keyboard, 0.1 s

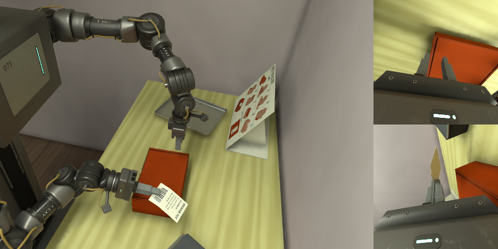R -36 752 558, 97 22 -7, -21 97 12, 0. L 33 775 809, 0 100 0, -15 0 -99, 30. Base. Camera 917, 5 64 77, 100 -8 0

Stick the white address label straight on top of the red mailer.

R> a4 w24 q3
